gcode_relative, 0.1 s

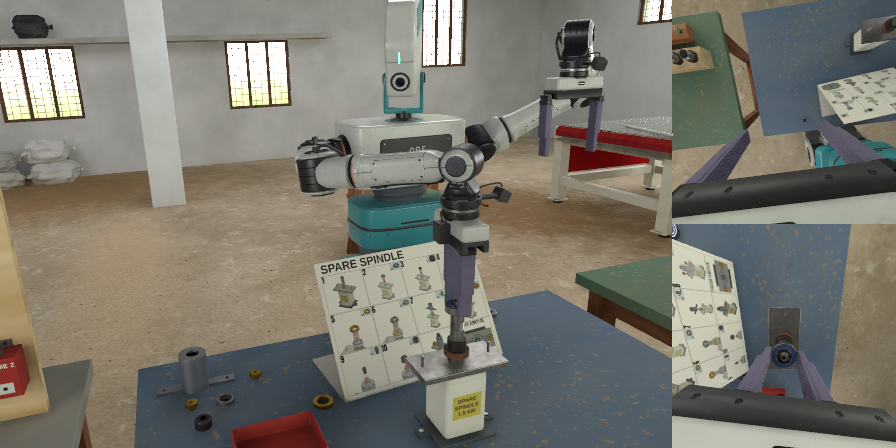R 588 -147 265, 0 0 -100, 99 -14 0, 46. L 341 300 478, 0 0 -100, 0 -100 0, 128. Base. Camera 1352 -633 689, -91 31 -29, 33 94 -4

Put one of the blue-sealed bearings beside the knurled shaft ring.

T1 G91 G1 X-0.1 Y0.0 Z7.6 A0.0 B0.0 C0.0 S35.9
